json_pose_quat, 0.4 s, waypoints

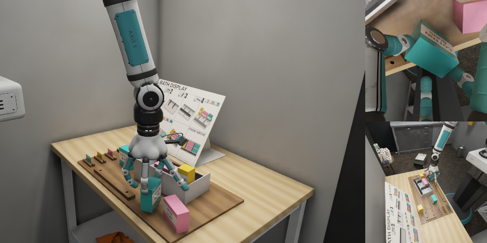R 418 -228 94, 0 0 -100, -100 -10 0, 60, tips 0 -38 146, 106 -34 135, 23 34 147, -20 28 145, -107 -35 134. Base. Camera -63 -767 518, 72 62 -32, 67 -74 4
{"arm": {"position": [0.418, -0.228, 0.094], "rotation": [0.000, -0.740, 0.672, 0.001], "gripper": 0.060, "thumb": [0.000, -0.038, 0.146], "index": [0.106, -0.034, 0.135], "middle": [0.023, 0.034, 0.147], "ring": [-0.020, 0.028, 0.145], "little": [-0.107, -0.035, 0.134]}, "base": [0.000, 0.000, 0.000]}

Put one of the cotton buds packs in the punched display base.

{"arm": {"position": [0.435, -0.208, 0.162], "rotation": [0.000, -0.804, 0.595, 0.000], "gripper": 0.044, "thumb": [0.000, -0.032, 0.144], "index": [0.101, -0.033, 0.139], "middle": [0.020, 0.026, 0.145], "ring": [-0.020, 0.027, 0.145], "little": [-0.100, -0.032, 0.140]}}
